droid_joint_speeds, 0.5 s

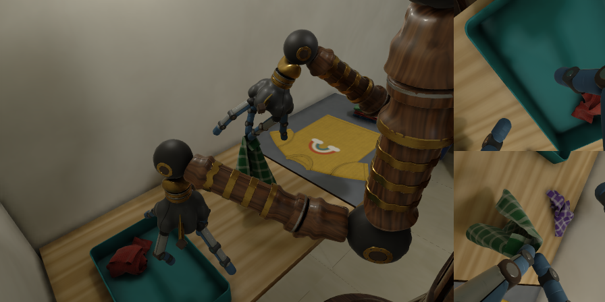R joints 19 15 -66 122 9 -102 72, 523 118 313, 35 28 -89, 90 -36 24, 0, tips 0 -3 181, 115 0 177, 1 14 180, -123 0 175. L joints 61 -8 -30 117 -4 -106 -108, 445 431 146, 6 3 -100, -25 97 1, 88, tips 0 57 179, 146 0 158, 0 -51 178, -146 0 158. Torso joints 597. Base. Camera -43 625 778, 67 -48 -57, -63 -78 -8

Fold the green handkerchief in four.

[-0.46, 0.09, 0.20, -0.04, 0.03, 0.02, 1.08, 1.00, 0.000, 0.000, 0.000, 0.000, 0.000, 0.000, 0.000, 0.000, 0.000, 0.000, 0.000, 0.000, 0.04, -0.01, 0.22, 0.04, 0.03, 0.02, -0.77, 0.54, 0.000, -0.003, 0.001, 0.002, -0.002, -0.002, 0.000, 0.000, 0.000, -0.003, -0.002, -0.002, 0.000, 0.000, 0.000, 0.000]
